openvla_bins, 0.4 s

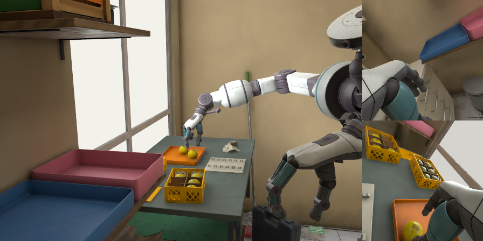R 62 129 1847, 0 99 17, -79 11 -60, 32, tips 21 21 153, 21 94 155, 9 54 93. L 227 172 659, -18 97 15, 97 15 21, 59, tips 21 -18 154, 34 -97 155, 9 -98 155. Base. Camera 574, -2 -98 -19

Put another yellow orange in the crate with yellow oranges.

130 148 133 128 128 128 76 128 126 128 128 131 128 128 128 128 128 128 128 128 128 128 128 128 128 128 128 128 128 128 128 128 128 128 128
